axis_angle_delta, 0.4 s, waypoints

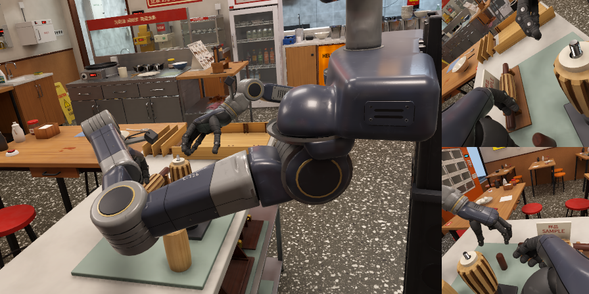R 471 -94 215, -8 74 -67, 99 11 0, 76, tips 15 1 124, 21 92 126, 4 92 125, -13 93 122, -27 93 108. L 590 50 153, 0 0 -100, -39 92 0, 74, tips 15 -2 126, 24 -90 125, 6 -92 125, -10 -40 66, -22 -39 60. Base. Camera -44 722 581, 45 -82 -36, -89 -44 -12

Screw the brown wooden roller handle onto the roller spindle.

right position: 0.0 0.0 0.0; thumb: 0.0 -0.1 0.0; index: 0.0 0.0 0.0; middle: 0.0 0.0 0.0; ring: 0.0 0.0 0.0; little: 0.0 0.1 0.0
left position: -0.1 0.0 -1.5; rotation: -0.39 -0.77 -0.51 0.1; gripper: 5.1; thumb: 0.0 -1.1 -0.1; index: 0.0 1.3 0.0; middle: 0.0 1.3 0.0; ring: 0.0 0.0 0.0; little: 0.0 0.0 0.0
